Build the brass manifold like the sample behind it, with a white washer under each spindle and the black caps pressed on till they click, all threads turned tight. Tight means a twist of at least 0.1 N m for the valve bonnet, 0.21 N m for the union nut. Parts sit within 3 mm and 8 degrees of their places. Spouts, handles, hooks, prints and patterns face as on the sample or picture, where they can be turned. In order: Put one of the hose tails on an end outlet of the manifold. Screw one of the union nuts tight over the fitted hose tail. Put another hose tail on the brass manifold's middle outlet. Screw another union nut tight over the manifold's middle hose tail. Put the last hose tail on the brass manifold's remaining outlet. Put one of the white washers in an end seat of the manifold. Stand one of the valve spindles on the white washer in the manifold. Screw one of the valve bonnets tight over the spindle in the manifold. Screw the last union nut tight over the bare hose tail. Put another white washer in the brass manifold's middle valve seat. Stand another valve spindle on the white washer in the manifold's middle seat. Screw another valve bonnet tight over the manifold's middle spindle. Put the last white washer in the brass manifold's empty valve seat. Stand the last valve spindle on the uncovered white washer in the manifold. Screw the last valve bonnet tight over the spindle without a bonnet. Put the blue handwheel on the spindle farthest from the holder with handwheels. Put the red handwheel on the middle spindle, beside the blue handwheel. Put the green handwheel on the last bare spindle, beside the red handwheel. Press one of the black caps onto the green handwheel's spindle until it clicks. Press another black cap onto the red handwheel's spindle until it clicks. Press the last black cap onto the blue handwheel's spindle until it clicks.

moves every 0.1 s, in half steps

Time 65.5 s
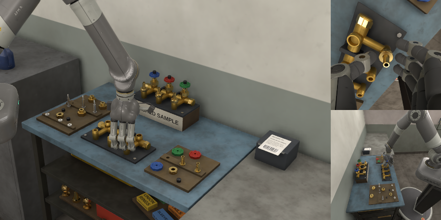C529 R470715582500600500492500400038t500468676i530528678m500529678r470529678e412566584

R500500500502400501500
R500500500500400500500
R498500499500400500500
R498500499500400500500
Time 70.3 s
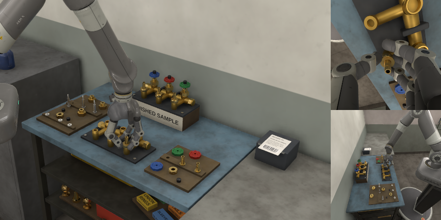C529 R468717583500600501587500549020t500481675i530501672m500524679r470508676e422564561

R506500500497606501500t500525488m500477492
R506500500499606502500m500474490
R507500498499608502500
R508500496499608502500
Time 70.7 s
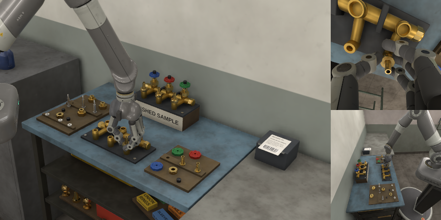C529 R470717584500600501592500460019t500482675i530501672m500525680r470509677e419564570

R507500494497608501500m500473490r500489495
R507500494497608501500
R501502492499608502500
R499500491500608500500e490508533
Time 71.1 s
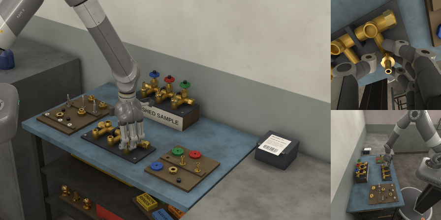C529 R472717583500600500533500406019t500482675i530501672m500524680r470511677e416566579

R499502491500608500500
R497502490499604502500
R496500494499576502500t500523489m500474490r500486494
R495502496499550502500
